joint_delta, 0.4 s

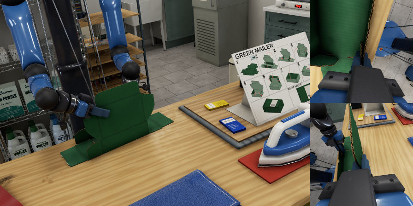R joints 3 26 74 58 -99 -86, 582 -58 1077, -3 84 -55, 100 5 2, 7. L joints -14 2 99 11 -97 -71, 442 83 938, 2 -20 -98, -100 -6 -1, 10. Torso joints 830. Base. Camera 1638 -348 1624, -81 38 -44, 47 87 -11

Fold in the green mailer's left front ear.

R499498492501507504493 L501503497504497492555 B500500500
